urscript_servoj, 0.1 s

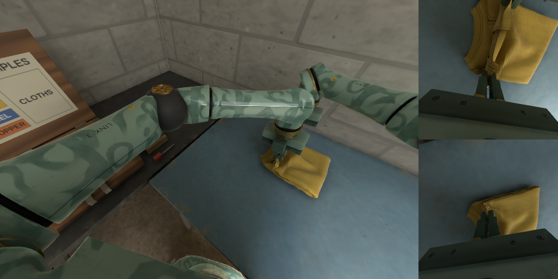R joints 98 20 -97 56 -126 110 27, 620 -201 889, -8 -13 -99, -44 -89 15, 4. L joints 94 -9 -91 65 113 -91 76, 500 -140 889, 2 -18 -98, -42 -89 16, 7. Torso joints 269. Base. Camera 171 19 1300, 64 16 -76, 24 -97 0
servoj([1.7177, 0.3458, -1.6999, 0.9806, -2.1949, 1.9125, 0.4785]) # right
rq_move(245) # right
servoj([1.6395, -0.1503, -1.5944, 1.1365, 1.9738, -1.5925, 1.3269]) # left
rq_move(240) # left
set_torso([0.269])
set_base([0.000, 0.000, 0.0000])

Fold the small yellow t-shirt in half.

servoj([1.6957, 0.3155, -1.7104, 0.9420, -2.2032, 1.8982, 0.4810]) # right
rq_move(252) # right
servoj([1.6048, -0.1300, -1.5908, 1.1390, 1.9491, -1.5606, 1.2946]) # left
rq_move(237) # left
